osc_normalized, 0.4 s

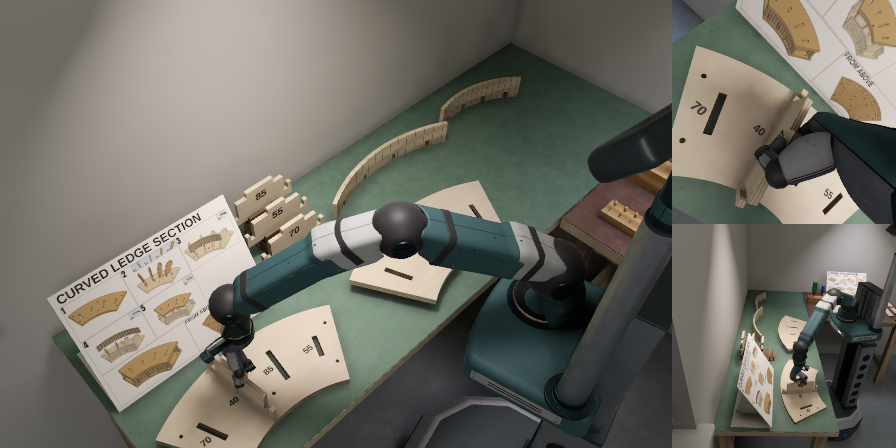R 500 402 69, -62 14 -77, 73 -25 -63, 0, tips 42 41 83, 20 36 72, 6 36 72. Base. Camera -20 867 1322, 37 -55 -75, -84 -55 0

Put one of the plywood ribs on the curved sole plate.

[-0.001, 0.005, 0.000, 0.000, 0.000, 0.000, 1.00, 0.041, 0.003, -0.014, 0.000, 0.000, 0.000, 0.000, 0.000, 0.000, 0.000, 0.000, 0.000]
